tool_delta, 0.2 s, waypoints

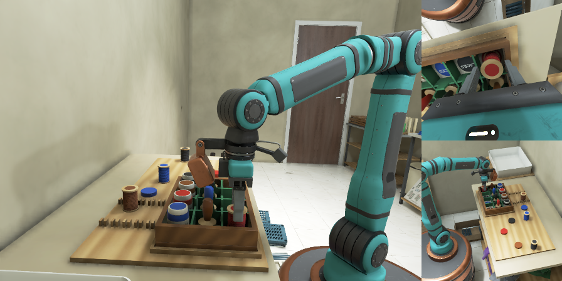R 67 268 536, 1 100 0, -3 0 -100, 56. Camera 366, 1 21 98, 100 -3 0

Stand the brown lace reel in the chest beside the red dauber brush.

R482491453500500500500
